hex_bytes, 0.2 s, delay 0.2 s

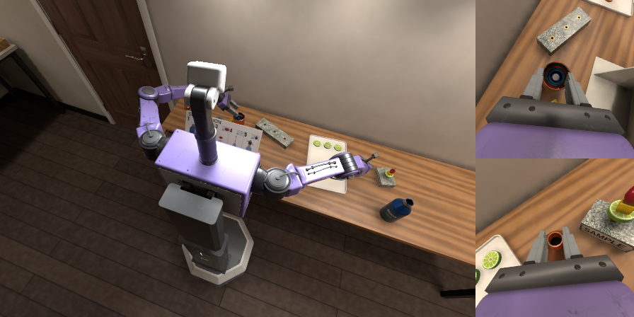R 767 1145 704, 65 56 52, 62 0 -78, 31. L 16 1044 986, 69 72 -6, -9 1 -100, 43. Base. Camera 1204, 2 85 53, 100 -3 0

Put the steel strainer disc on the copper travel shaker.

800800800800800800C6E5F078A7CA88180378B6CE800800800
